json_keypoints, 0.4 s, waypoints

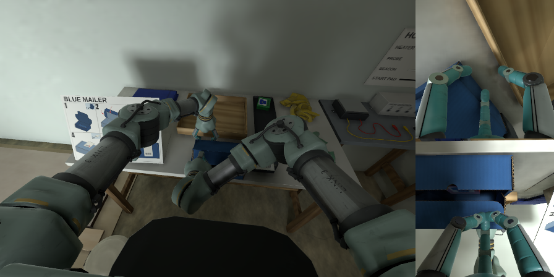R 494 73 126, 85 -2 -52, 28 86 43, 0, tips 0 -5 146, 5 4 146, -5 4 146. L 677 78 70, 21 1 -98, 98 -2 21, 55, tips 0 36 147, 31 -17 147, -31 -17 147. Base. Head 6 48. Camera 105 9 690, 66 7 -75, 11 -99 0
{"right": {"points": [391.9, 75.0, 188.9, 491.5, 64.6, 121.9, 497.0, 81.8, 130.4], "thumb": [0.0, -4.5, 146.1], "index": [5.4, 3.8, 146.0], "middle": [-4.6, 3.9, 145.9]}, "left": {"points": [652.5, 77.6, 187.1, 714.1, 77.8, 77.5, 640.4, 79.0, 61.9], "thumb": [0.0, 36.2, 147.0], "index": [31.0, -17.4, 146.6], "middle": [-31.0, -17.0, 146.5]}, "base": [0.0, 0.0, 0.000], "head": [0.109, 0.838]}

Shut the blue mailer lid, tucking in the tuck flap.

{"right": {"points": [391.5, 74.2, 163.5, 493.7, 44.5, 99.4, 507.9, 100.1, 128.6], "thumb": [0.0, 24.3, 124.3], "index": [-28.4, -16.1, 113.1], "middle": [29.2, -17.1, 112.1]}, "left": {"points": [651.9, 77.5, 186.0, 714.5, 77.6, 76.6, 639.0, 79.0, 60.7], "thumb": [0.0, 36.0, 147.0], "index": [30.9, -19.5, 146.6], "middle": [-31.6, -20.7, 147.1]}, "head": [0.107, 0.838]}
